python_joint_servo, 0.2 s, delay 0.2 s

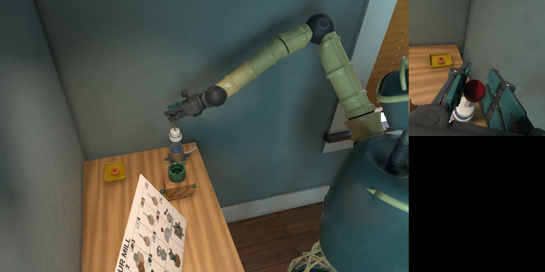R joints 142 29 36 109 55 35 96, 889 -128 267, 84 11 -53, 12 -99 0, 32. Torso joints 547. Base. Camera 294 883 1099, 31 -71 -64, -92 -40 0
arm.servo_j([2.471, 0.499, 0.631, 1.896, 0.965, 0.602, 1.676])
arm.gripper.move(0.032)
torso.move(0.547)
base.move(0.000, 0.000, 0.000)

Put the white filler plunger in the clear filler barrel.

arm.servo_j([2.463, 0.504, 0.635, 1.900, 0.943, 0.610, 1.689])
arm.gripper.move(0.022)
